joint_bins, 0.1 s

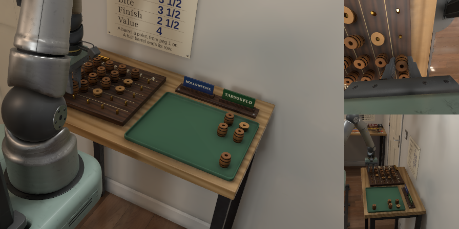R joints -10 23 22 130 -17 30 -47, 368 189 925, 0 0 -100, -100 -4 0, 28. Torso joints 558. Base. Camera -352 -443 1526, 75 31 -59, 44 -89 9

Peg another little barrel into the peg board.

126 130 126 128 126 125 130 1 128 128 128 128
